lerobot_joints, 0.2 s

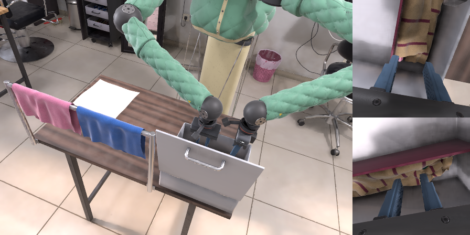R joints 77 -5 -105 77 84 -75 68, 660 317 845, -6 -2 -100, 28 -96 0, 28. L joints 91 73 -120 115 80 -58 -30, 619 444 873, 3 -10 -99, -96 -28 0, 40. Torso joints 780. Camera 1330 587 1653, -62 -38 -69, -60 80 10
{"right_j1.pos": 77.4, "right_j2.pos": -5.1, "right_j3.pos": -104.9, "right_j4.pos": 77.5, "right_j5.pos": 83.5, "right_j6.pos": -75.2, "right_j7.pos": 68.3, "right_grip.pos": 25, "left_j1.pos": 90.9, "left_j2.pos": 72.6, "left_j3.pos": -119.5, "left_j4.pos": 114.8, "left_j5.pos": 80.0, "left_j6.pos": -58.4, "left_j7.pos": -29.9, "left_grip.pos": 36, "t1.pos": 780.2}

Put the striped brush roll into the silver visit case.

{"right_j1.pos": 76.9, "right_j2.pos": -5.5, "right_j3.pos": -105.1, "right_j4.pos": 76.7, "right_j5.pos": 83.3, "right_j6.pos": -75.0, "right_j7.pos": 68.0, "right_grip.pos": 25, "left_j1.pos": 90.9, "left_j2.pos": 72.6, "left_j3.pos": -119.5, "left_j4.pos": 114.8, "left_j5.pos": 80.0, "left_j6.pos": -58.4, "left_j7.pos": -29.9, "left_grip.pos": 36, "t1.pos": 780.1}
